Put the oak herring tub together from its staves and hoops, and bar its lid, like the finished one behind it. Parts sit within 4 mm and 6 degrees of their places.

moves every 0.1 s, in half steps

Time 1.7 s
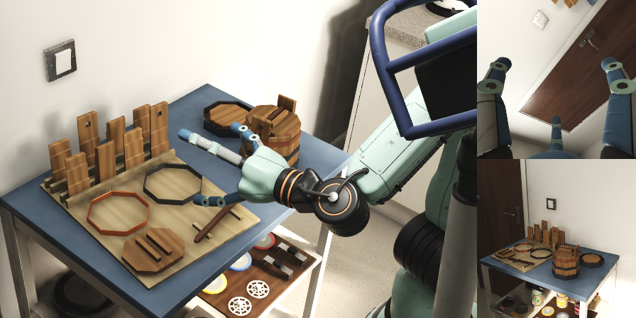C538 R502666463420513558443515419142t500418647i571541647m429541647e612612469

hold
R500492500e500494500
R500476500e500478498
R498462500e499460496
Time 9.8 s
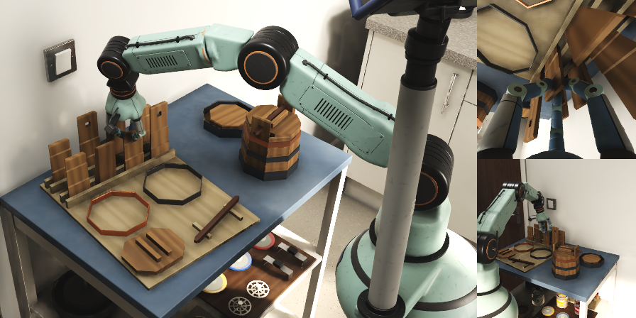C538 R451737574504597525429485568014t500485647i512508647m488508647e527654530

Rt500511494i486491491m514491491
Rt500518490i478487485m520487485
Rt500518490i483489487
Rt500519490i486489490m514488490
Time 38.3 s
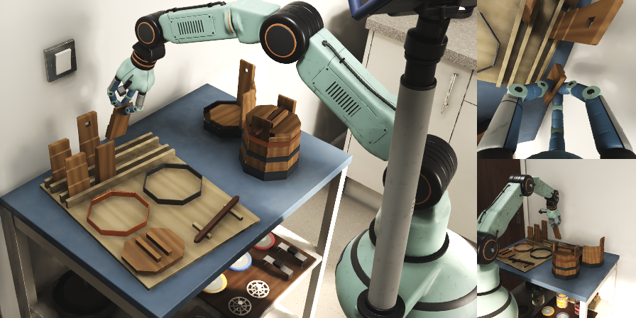C538 R446727591465593512438467571004t500486646i505506643m494506643e540643541

R579482558519500502500
R581486559519498502500
R582488561516498501500t500513493i492492493m508493494
R580488564512498500500
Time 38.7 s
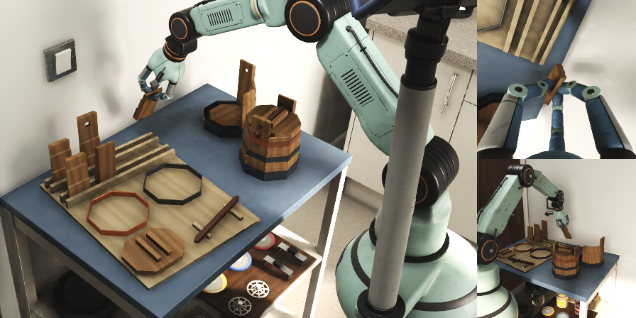C538 R464724604462590524438456565004t500486646i505506643m494506643e551632542

R578490566508498498500
R575492569t500514493i491491493m509492494
R573494571497498496500t500515492i490491492m510492493
R572494573491498496500
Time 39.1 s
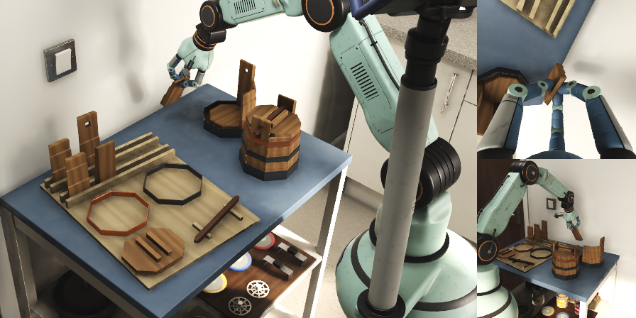C538 R480722619463589526436456563004t500486646i505506643m494506643e558629547

R570498576487498495500
R569500578484498493500
R567502580480496494500
R565510579478494492500
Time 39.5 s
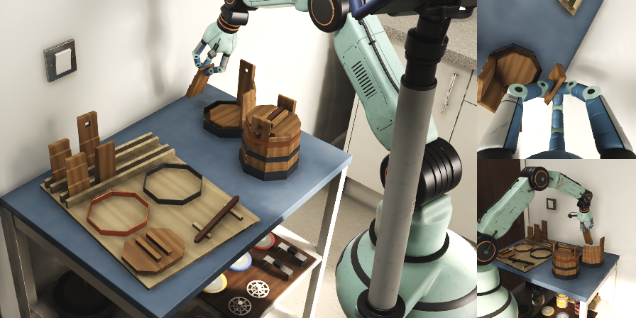C538 R494722634466593516434465566004t500487646i505506643m494506643e563637559

R559522572480492492500
R540534549482490493500
R521540524487488496500
R506526509
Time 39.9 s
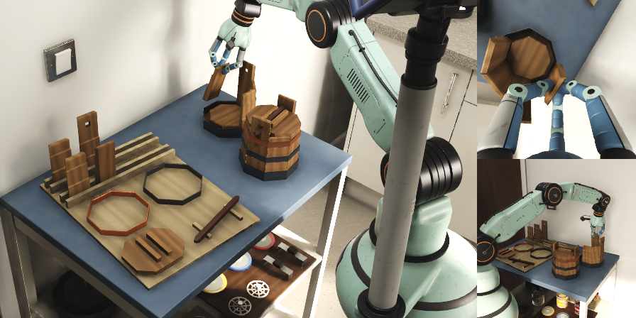C538 R505729646471596498427479565004t500487646i505506643m494506643e564653573

R502508502500498500500
hold
hold
R496508501500496492500
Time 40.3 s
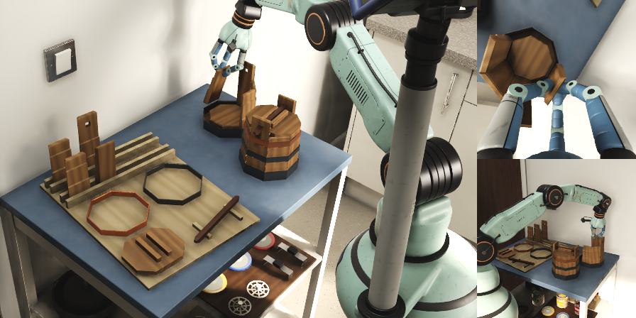C538 R505730647471596498426479564004t500487646i505506643m494506643e564654573

R494516499502494487500
R496520499502496489500
R498518498
R493516505
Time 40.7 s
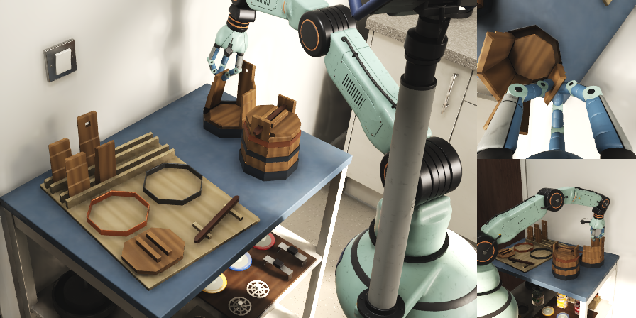C538 R504733647477597498423484561004t500487646i505506643m494506643e562659574

R486512511
R483510516
R483514516i489490492
R486526513t500515492i489490491m511491492
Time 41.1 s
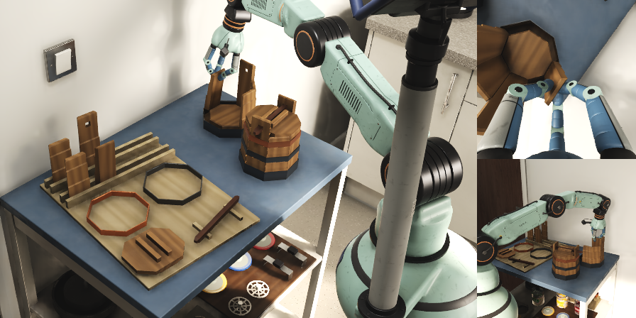C538 R502734649478597498423484561004t500487646i505507643m494506643e560668577

R489524508i488489491
R495512503
hold
hold
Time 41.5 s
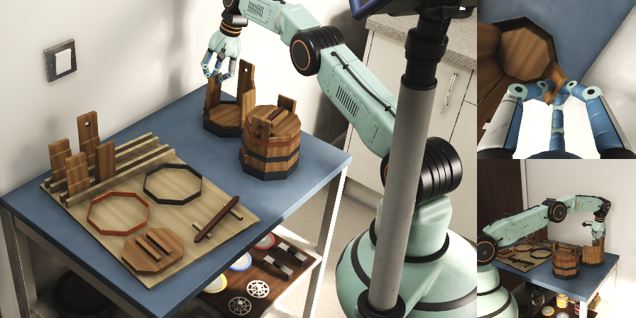C538 R500739650478597497423484561004t500487646i505507643m494507643e559673578

hold
R500500500i489489491m511491492
Rt500507497i494494496m506495497
Rt500499500i499500500m501500500
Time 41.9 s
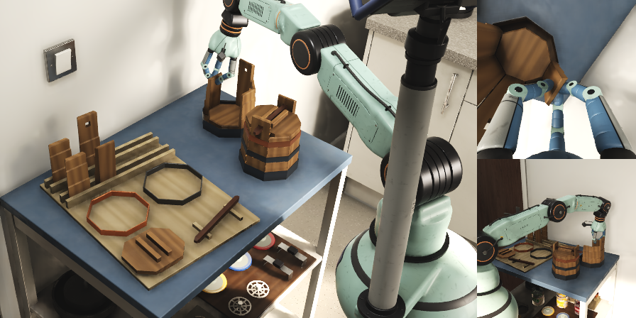C538 R500739650478597498423484561005t500486646i505507643m493507643e559672577

Rt500498500i502501500m498501500
Rm499500500
Rm500500499
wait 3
R498472498t500489500i513505501m489505501
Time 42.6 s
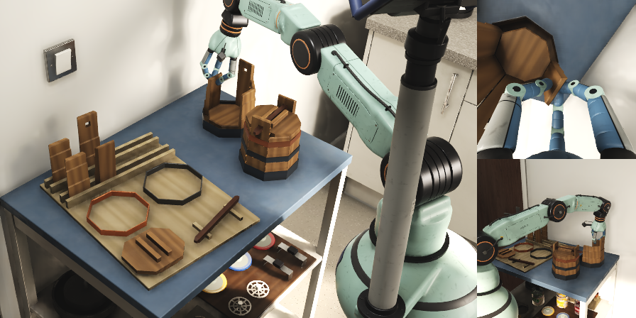C538 R500739650477597498423484561009t500484646i507509643m492508643e559672577

R494448491502500502500t500486500i518506502m484506502
R482452471505502503500t500488500i516505503m485506503
R471470449509504506500t500496500i508502502m492503502
R464480434514504507500
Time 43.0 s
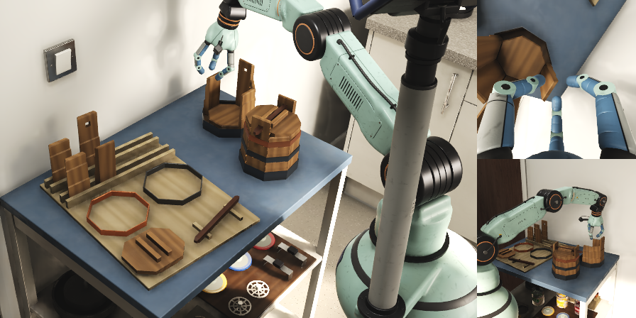C538 R496730644475597502424479562039t500471646i523514646m477514646e559657571

R460478420516504509500m499500501
R454478413516506509500t500501500
R451478410514506509500
R449480410514504509500
